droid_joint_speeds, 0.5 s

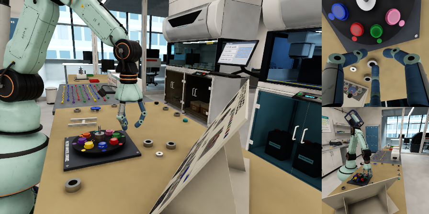R joints 52 11 116 10 47 -86, 244 -324 82, 0 -1 -100, 88 47 0, 37, tips 0 -27 146, 23 13 146, -23 13 146. Torso joints 232. Base. Camera -86 -878 328, 63 73 -27, 76 -65 4

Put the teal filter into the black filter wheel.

[-0.41, 0.29, -0.52, -0.09, 0.18, 0.41, 0.74, 0.000, 0.000, 0.000, 0.000, 0.000, 0.000, 0.000, 0.000, 0.000, 0.000, 0.000, 0.000, 0.000]
